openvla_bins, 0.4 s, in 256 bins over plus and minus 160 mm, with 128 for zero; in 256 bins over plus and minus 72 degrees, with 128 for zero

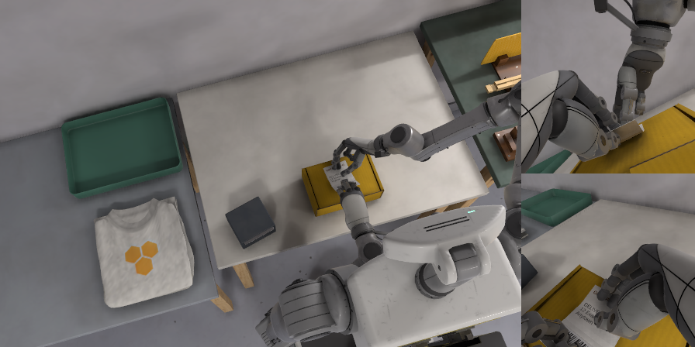R 249 -14 1566, -40 73 55, -60 -66 45, 13, tips 16 35 134, 26 66 135, 7 64 134, -11 43 71. L 264 42 1528, -13 -42 90, 31 84 44, 0, tips 17 -42 134, 25 -55 135, 7 -56 135, -11 -46 60. Base. Camera 1561, -6 -37 -93

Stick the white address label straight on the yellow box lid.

128 128 128 128 128 128 41 128 128 128 128 128 128 128 130 129 128 128 128 128 128 126 128 128 128 0 128 133 129 129 125 129 128 125 129 128 128 128 128 128 128
